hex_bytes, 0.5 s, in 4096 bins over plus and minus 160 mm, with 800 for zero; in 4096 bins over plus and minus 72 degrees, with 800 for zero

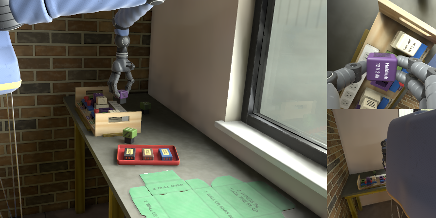R -191 470 1867, 1 100 0, -68 1 -73, 48, tips 0 -35 176, 15 35 178, -15 35 178. Base. Camera 1518, 2 28 96, 100 -6 0

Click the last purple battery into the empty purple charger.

3CD8368E48008025CEC88800800800800800800800800800800800800
